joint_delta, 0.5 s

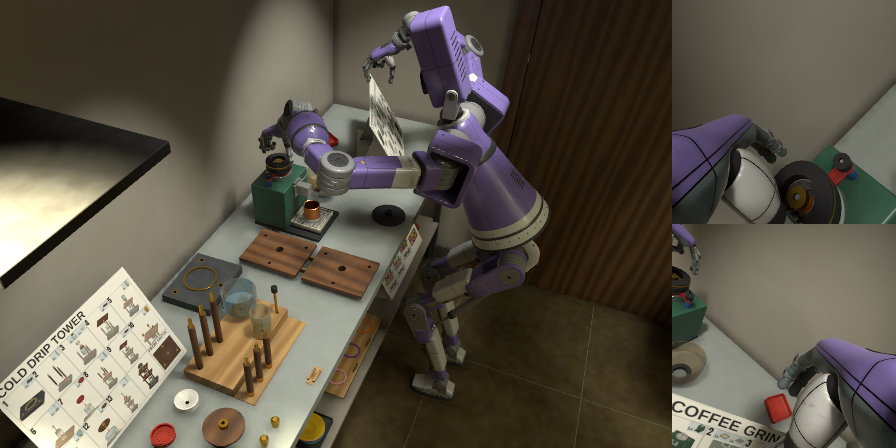R joints 150 73 -77 124 95 -92 44, 422 -250 384, 0 0 -100, 99 15 0, 61, tips 15 9 125, 24 84 125, 7 85 126, -10 41 66. L joints 131 44 -90 94 75 -67 39, 622 152 255, 0 0 -100, -97 24 0, 92, tips 16 7 125, 24 -100 126, 6 -100 126, -9 -41 65. Torso joints 369. Base. Camera -195 1593 1313, 30 -71 -64, -92 -39 1

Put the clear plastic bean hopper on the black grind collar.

R500500501500500499500499t500500500i500500500r500500500 L521494510487524480482499t500500500i500500500m500500500r500500501 B500500500
